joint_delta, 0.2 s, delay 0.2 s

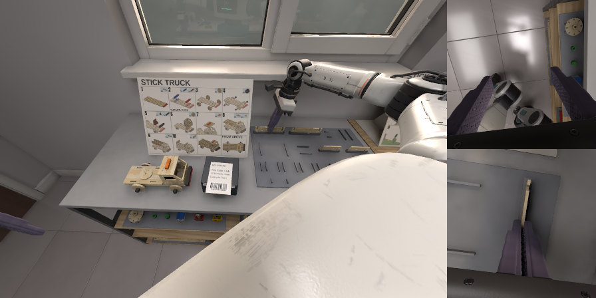R joints 73 76 -80 77 -86 78 -54, 463 -519 41, 9 11 -99, 81 -58 0, 3. L joints 103 65 -95 120 -82 93 -70, 380 280 147, -1 1 -100, 82 -57 -1, 86. Torso joints 268. Base. Head -33 49. Camera 136 -43 499, 55 -36 -75, -55 -84 0

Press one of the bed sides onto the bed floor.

R531513521522498551515497 B500500500
